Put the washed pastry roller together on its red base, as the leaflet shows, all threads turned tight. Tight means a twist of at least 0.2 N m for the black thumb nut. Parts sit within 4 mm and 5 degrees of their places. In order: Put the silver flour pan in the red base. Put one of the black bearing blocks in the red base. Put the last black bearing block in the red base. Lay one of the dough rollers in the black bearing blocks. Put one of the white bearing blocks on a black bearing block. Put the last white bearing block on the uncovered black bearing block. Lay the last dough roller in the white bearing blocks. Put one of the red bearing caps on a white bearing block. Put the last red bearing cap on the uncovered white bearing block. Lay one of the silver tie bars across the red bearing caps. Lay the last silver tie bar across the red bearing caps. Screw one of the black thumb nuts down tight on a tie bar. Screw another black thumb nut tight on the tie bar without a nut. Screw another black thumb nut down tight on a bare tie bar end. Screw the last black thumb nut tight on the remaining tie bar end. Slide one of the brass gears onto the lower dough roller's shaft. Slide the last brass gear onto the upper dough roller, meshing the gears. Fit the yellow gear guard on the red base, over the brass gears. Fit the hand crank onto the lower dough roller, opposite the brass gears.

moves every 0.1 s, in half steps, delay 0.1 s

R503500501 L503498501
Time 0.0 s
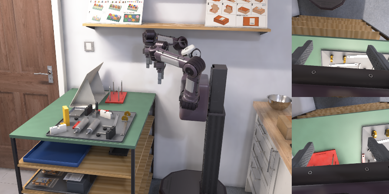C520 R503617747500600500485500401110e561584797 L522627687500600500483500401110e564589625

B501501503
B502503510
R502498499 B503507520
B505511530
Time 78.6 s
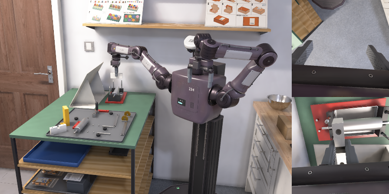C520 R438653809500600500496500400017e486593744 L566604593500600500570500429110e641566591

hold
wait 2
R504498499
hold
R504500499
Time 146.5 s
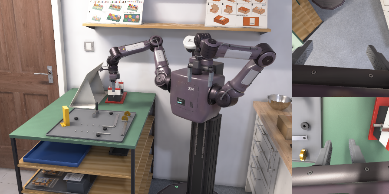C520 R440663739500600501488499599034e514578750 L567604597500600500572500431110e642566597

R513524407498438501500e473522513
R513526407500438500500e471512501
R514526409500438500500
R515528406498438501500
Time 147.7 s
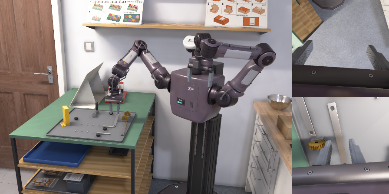C520 R449682680500600500400500508034e486584740 L566604597500600500572500431110e642566597

R507506477498490501500
R503500491498496501500
R504498499
hold
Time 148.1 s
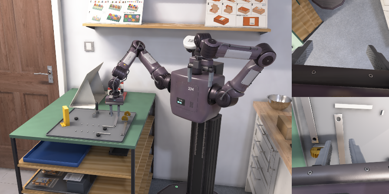C520 R450684675500600500400500500034e482584737 L567604597500600500572500431110e642566597

hold
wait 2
R501498502
hold
hold
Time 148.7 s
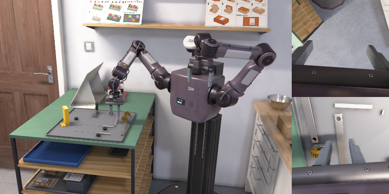C520 R450684675500600500400500501034e483584737 L567604597500600500572500431110e642566597

hold
R504506501
R504516499
R504530499
R502538499
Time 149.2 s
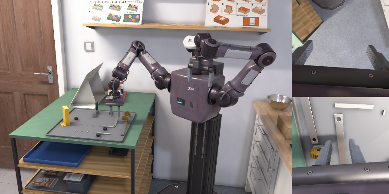C520 R450686675500600500400500501034e482585736 L567604597500600500572500431110e642566597

R502540499
R503532501
R503522501
R503514501501500502466
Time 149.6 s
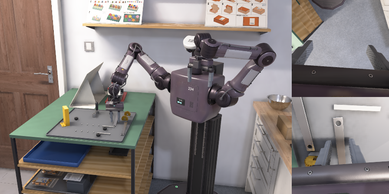C520 R450694675500600500400500501034e478588735 L566604597500600500572500431110e642566597

R502508499
R504504499
hold
hold
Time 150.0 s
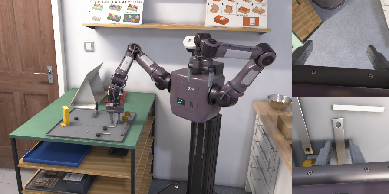C520 R450696675500600500400500501026e476589734 L567604597500600500572500431110e642566597

hold
hold
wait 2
R501490502
R499476503
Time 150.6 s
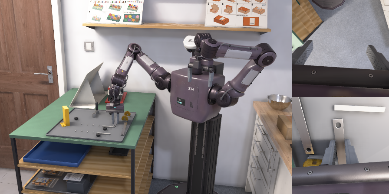C520 R450696675500600500400500501017e476589735 L567604597500600500572500431110e642566597

R497458509500506500500
R497446522500516500500
R488440546500536500500
R481440568500552500500
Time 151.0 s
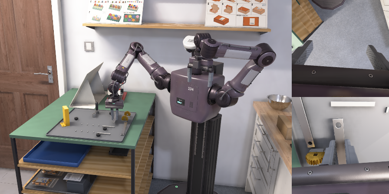C520 R449689677500600500400500507017e481587738 L566604597500600500572500431110e642566597

R476446580500562500500
R476452584502566499500e551484525
R478460585502566499500
R481464582502566499500
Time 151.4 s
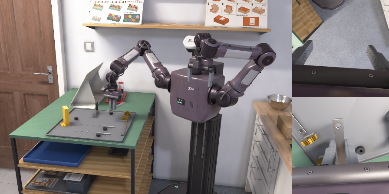C520 R444677694500600499414500550017e493584747 L567604597500600500572500431110e642566597

R484468584502566499500
R484470585503564501500
R486472585503566501500
R488472584500566500500
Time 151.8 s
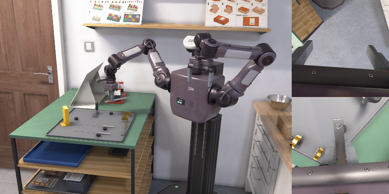C520 R439670713500600499450500586017e502583751 L567604597500600500572500431110e642566597

R491474585500564500500
R493476587502564499500
R495478586502566499500
R499478585502566499500e513482489
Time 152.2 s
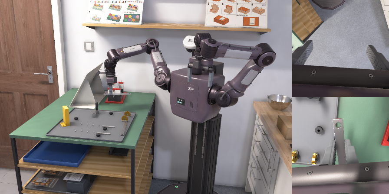C520 R436665732500600499498501600017e508583753 L567604597500600500572500431110e642566597

R502480586500566500500e513480487
R504480587500566500500
R506480587502564499500e503494495
R509482588502564499500e499490490
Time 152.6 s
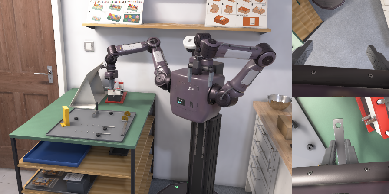C520 R435661752500600499549501587017e510581752 L567604597500600500572500431110e642566597

R511484589500566500500e496494493
R514486592500566500500e490494491
R519488595502566499500e487500494
R522490596502564499500e484504497
